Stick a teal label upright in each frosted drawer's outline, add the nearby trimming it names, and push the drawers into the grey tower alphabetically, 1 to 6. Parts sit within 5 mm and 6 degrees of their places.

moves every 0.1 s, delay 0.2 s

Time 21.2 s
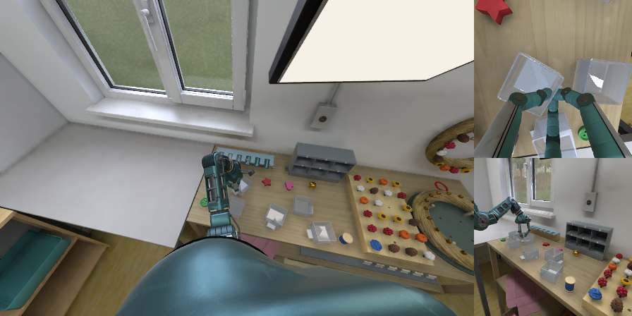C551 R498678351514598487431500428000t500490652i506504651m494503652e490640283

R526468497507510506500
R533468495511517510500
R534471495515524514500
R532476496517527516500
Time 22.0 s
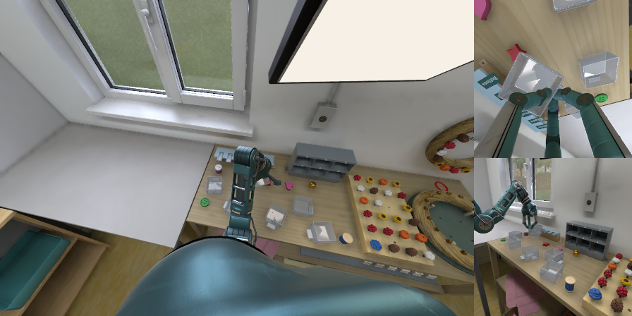C551 R519655349483596524404489474000t500490652i506504651m494503652e503641281

R522489495516529516500t500520488i481489486m521487484
R522491496516529516500m520487484
R522493496515530516500m520487484
R523495496515530516500m520487484
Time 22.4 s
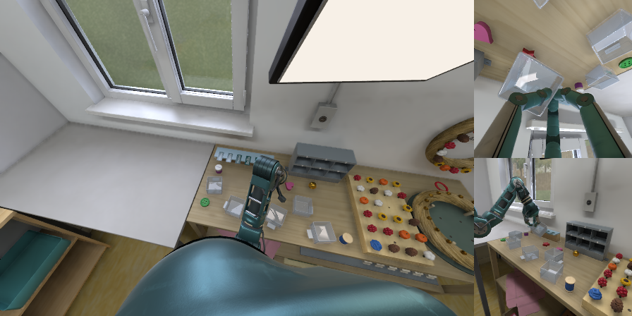C551 R528651348478581554406467510000t500490652i506504651m494503652e507643274

R523496497515530516500m520486484
R523498497515530516500m520486484
R523499497515531516500t500521487m520486484
R523499497515531516500m520486484
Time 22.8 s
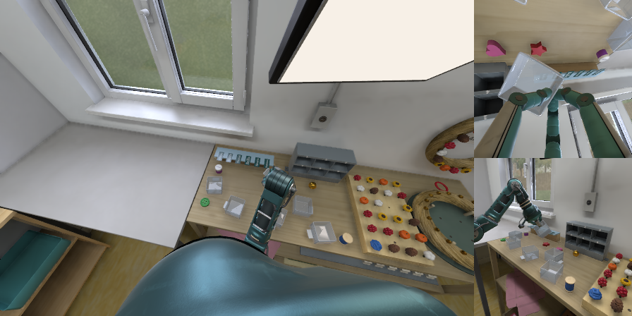C551 R538648348490562578428441538000t500490652i506504651m494503652e508646266

R522499497515531517500m520486484
R522500497515531517500m520486484
R523500498514531517500m520486484
R523499498514531517500m520486484
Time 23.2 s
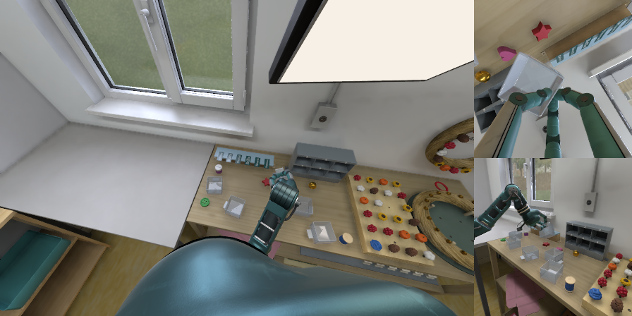C551 R549648347515544588466418547000t500490652i506504651m494503652e505647259

R521499498513529516500t499521487i481489487m520486484
R513500499508519510500t499521487m519486484
Rt499521487m519486484
Rt499521487m519486484
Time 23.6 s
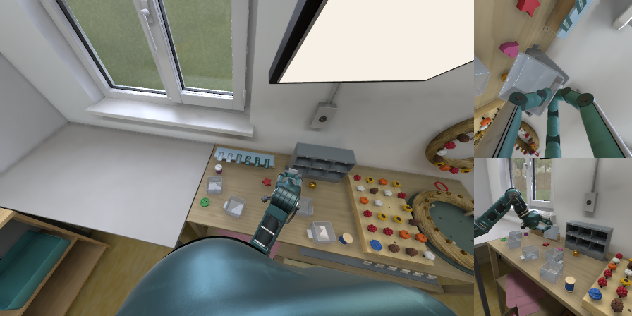C551 R558647346541535584502408538000t500490652i506504651m494503652e504648258

Rt499521487m519486484
R502499500501502501500t499521487m519486485
R509499499506513507500t499521487m519485485
R517499499511524513500t499521487m519485485
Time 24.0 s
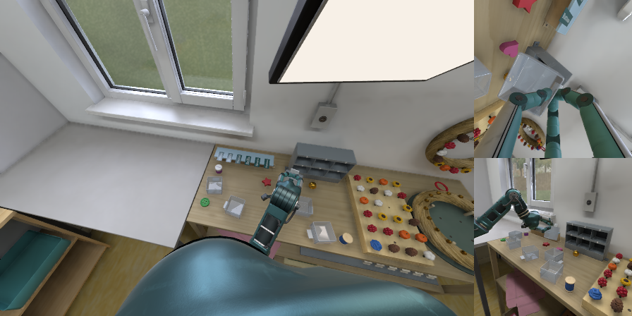C551 R558647346542535584503407537000t500490652i506504651m494503652e505647258

R521499499513530517500t499521487m519485485
R522499500513531518500t499521487i482489487m519485485
R522499500513531518500t499521487m519485485
R522499499513531518500t499521487m519485485
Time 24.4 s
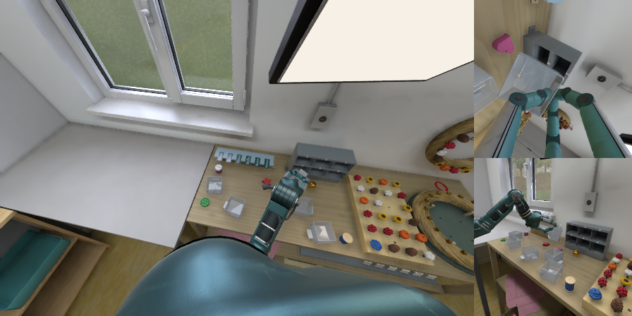C551 R567647345565534568535407513000t500490652i506504651m494503652e506647262

R522500499513531518500t499521487m518485485
R523500499513531519500t499522486i480488484m517486485
R523500499513531519500t499522486m517486485
R523501499513531519500t499522487m517486486
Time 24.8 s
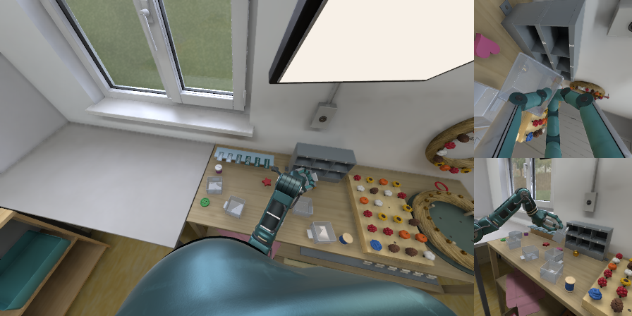C551 R577647345580544541556421475000t500490652i506503651m495503651e511644270

R522503499513531519500t499522487m521488484
R523504499513530519500t499522487
R523505499513530519500t499522487
R522506499514530519500t499522487
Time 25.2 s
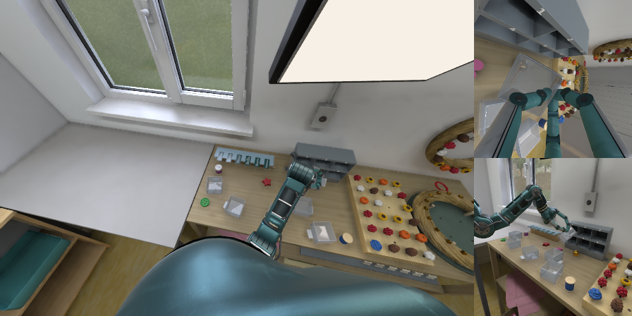C551 R587649344578561514555445437000t500490652i506503651m495503651e519639278

R521507499514530519500
R522509499514530520500
R522511498514529520500
R523513498514528519500
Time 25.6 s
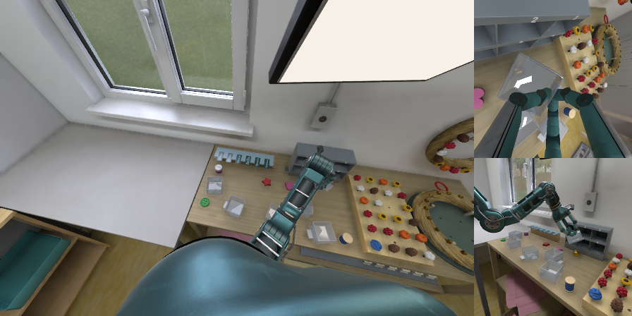C551 R596653343559580497531474409000t500490652i506503651m495503651e529633284

R524515498513527519500
R525518497512525518500
R525522497510520515500
R524526498507515511500
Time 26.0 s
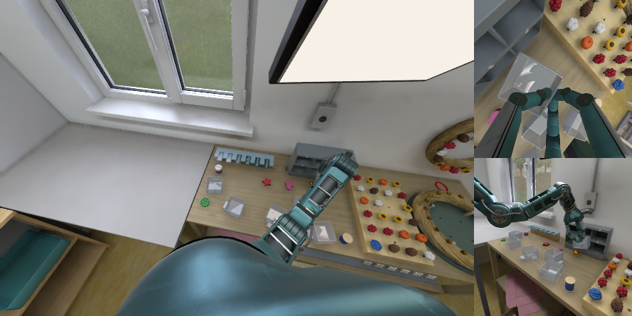C551 R604659342535593494500494400000t500490653i506503651m495503651e537628285

R519526500504509507500
R513524502501504504500
R507519504
R502514505
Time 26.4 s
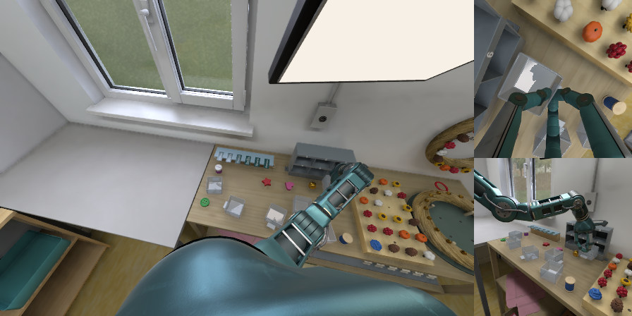C551 R613671342519598497480500402000t500489653i506503651m495503651e547620286

R499508503500499499500
R500502501
hold
hold
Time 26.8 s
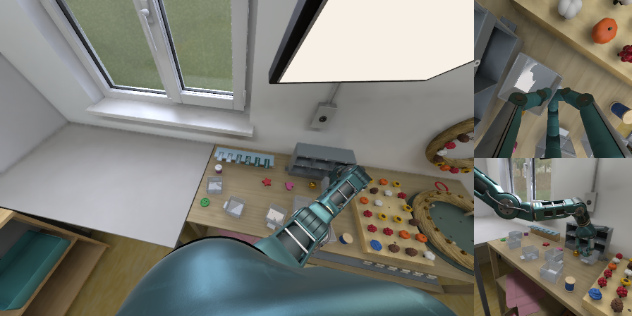C551 R614675343519598496481500402000t500489653i506503651m495503651e548618287

R500503502502499498500
R500506505505499496500
R499507506506499496500
R500506506505499496500
R501504505
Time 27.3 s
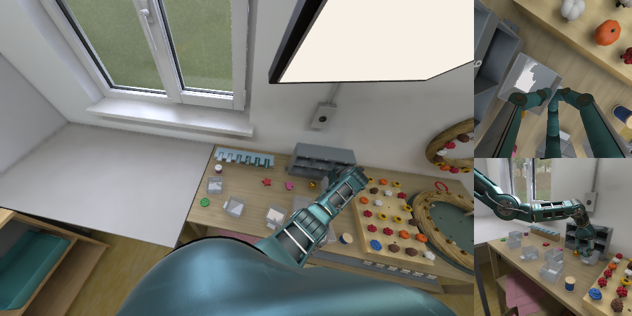C551 R614676344522598500482504402000t500489653i506503651m495503651e547620286

R500503505
R500501503501500500500
R500500501
hold
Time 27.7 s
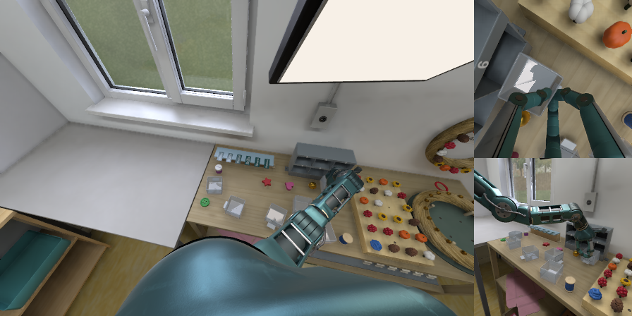C551 R615678347525597504483508402000t500489653i506503651m495503651e546621286

hold
Rt499517490i485491489m516491488
Rt500506497i494497497m506497497
Rt500499500i501500500m499500500
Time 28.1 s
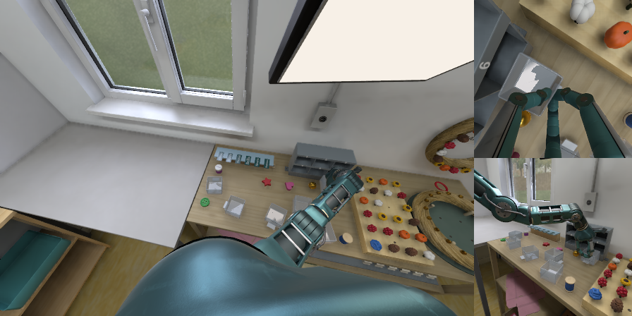C551 R615678347525597505483509402000t500489653i506503651m495503651e546621286

Rt500499500i501501500m499501500
Rt500499500i501501500m498501500
Rt500498499i502501499
Rt500497499i503501499m497502499
hold
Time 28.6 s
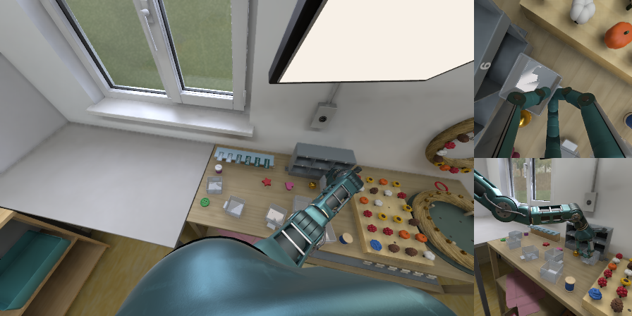C551 R615678347525597505483509402005t500486653i508505651m492505652e546621286

Rt500499500i502501500m497502499
Rm499501500
Ri501500501m498501501
R499494499i502501501
R498488499i502501501m498501501
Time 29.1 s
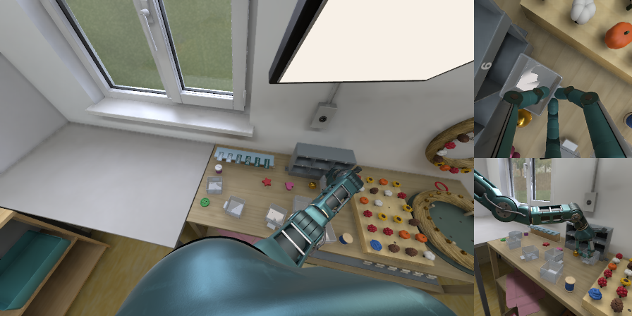C551 R615678347525597505483509402010t500484652i510506650m489506651e546621286

R495481500i502501501
R489478502499499500500
R477477506497495498500
R464480510493491495500
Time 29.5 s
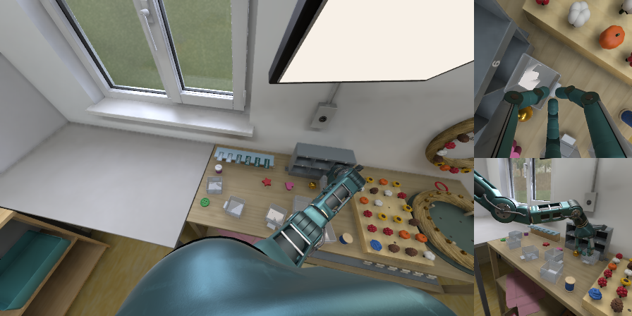C551 R613672347525597505483509402013t500484652i512507652m488507652e544623285

R454484514487482491500
R450487516482475488500
R452490515479471486500
R455493513478469486500
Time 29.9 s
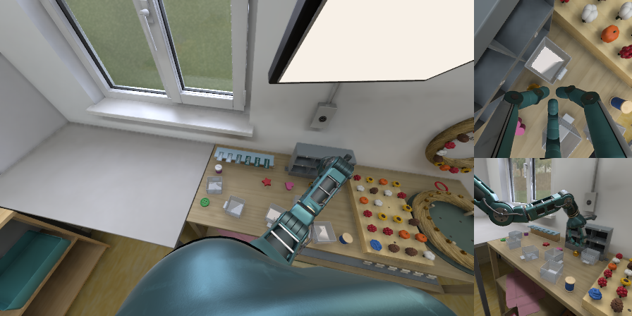C551 R597664352534594498503497400013t500484652i513507652m487507652e534628289

R456495513478469486500
R456497513478469485500
R455497513478469485500
R456498512478470486500
